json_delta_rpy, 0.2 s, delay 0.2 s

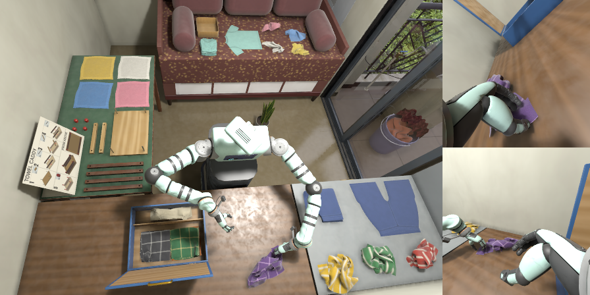R 498 -95 251, -2 71 -71, 100 3 0, 40, tips 13 13 104, 17 66 105, 4 66 105. L 642 207 28, 1 -2 -100, -38 92 -2, 29, tips 12 -19 104, 18 -60 105, 3 -60 105. Base. Camera 715 -296 1580, -44 13 -89, 10 99 9

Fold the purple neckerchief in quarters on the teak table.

{"left": {"position": {"x": -0.2, "y": 0.6, "z": -1.9}}}
